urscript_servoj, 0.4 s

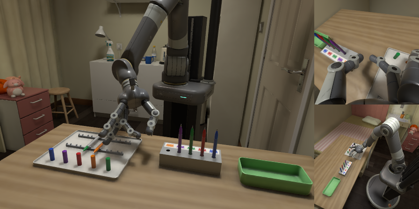R joints -26 26 -38 131 85 67 -56, 596 109 106, 53 60 -59, 64 -75 -19, 16, tips 0 -21 176, 30 122 159, 0 18 178, -30 122 159. Torso joints 627. Camera 1128 422 406, -85 -42 -32, -45 89 2
servoj([-0.4563, 0.4539, -0.6683, 2.2911, 1.4911, 1.1696, -0.9816])
rq_move(229)
set_thumb([0.000, -0.021, 0.176])
set_index([0.030, 0.122, 0.159])
set_middle([0.000, 0.018, 0.178])
set_ring([-0.030, 0.122, 0.159])
set_torso([0.627])

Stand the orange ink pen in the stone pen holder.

servoj([-0.5316, 0.4714, -0.7750, 2.0896, 1.1124, 1.0072, -0.3961])
set_thumb([0.000, -0.021, 0.175])
set_index([0.030, 0.126, 0.156])
set_ring([-0.030, 0.126, 0.156])
